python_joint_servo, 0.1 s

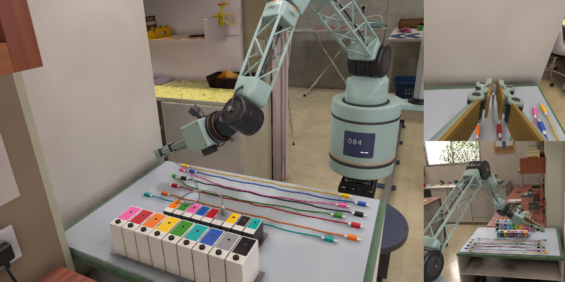R joints 14 54 89 -80 62 -35, 857 -507 141, -6 -88 -47, -99 12 -11, 10. Torso joints 49. Base. Camera 1692 170 597, -80 -47 -38, -48 87 -7
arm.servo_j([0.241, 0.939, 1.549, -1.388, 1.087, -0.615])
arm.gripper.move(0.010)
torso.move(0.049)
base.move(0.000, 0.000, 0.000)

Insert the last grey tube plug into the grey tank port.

arm.servo_j([0.231, 0.908, 1.462, -1.202, 1.086, -0.663])
arm.gripper.move(0.000)
